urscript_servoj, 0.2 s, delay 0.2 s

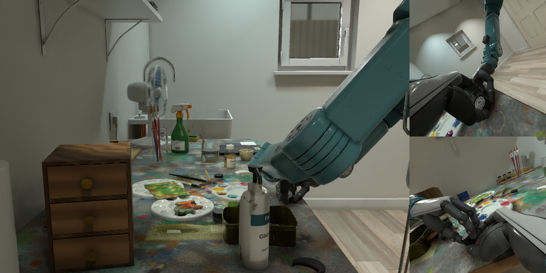R joints 57 16 -109 60 -132 -23 -93, 447 66 770, -27 86 -43, 96 29 0, 13, tips 16 27 124, 15 65 124, 6 44 64. L joints 30 38 -55 90 95 -26 -56, 441 81 787, 12 -40 -91, -45 80 -41, 28, tips 14 -25 124, 25 -67 125, 6 -68 125. Torso joints 333. Camera -105 931 1122, 71 -69 -17, -70 -72 0
servoj([0.9876, 0.2864, -1.9064, 1.0537, -2.3011, -0.3955, -1.6234]) # right
rq_move(220) # right
set_thumb([0.016, 0.027, 0.124]) # right
set_index([0.015, 0.065, 0.124]) # right
set_middle([0.006, 0.044, 0.064]) # right
servoj([0.5167, 0.6717, -0.9674, 1.5704, 1.6504, -0.4595, -0.9724]) # left
rq_move(180) # left
set_thumb([0.014, -0.025, 0.124]) # left
set_index([0.025, -0.067, 0.125]) # left
set_middle([0.006, -0.068, 0.125]) # left
set_torso([0.333])

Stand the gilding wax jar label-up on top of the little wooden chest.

servoj([0.9872, 0.2846, -1.9067, 1.0511, -2.3008, -0.3946, -1.6232]) # right
rq_move(215) # right
set_thumb([0.015, 0.024, 0.124]) # right
set_index([0.015, 0.067, 0.124]) # right
set_middle([0.006, 0.043, 0.065]) # right
rq_move(219) # left
set_thumb([0.022, -0.066, 0.105]) # left
set_index([0.021, -0.046, 0.117]) # left
set_middle([0.005, -0.048, 0.116]) # left
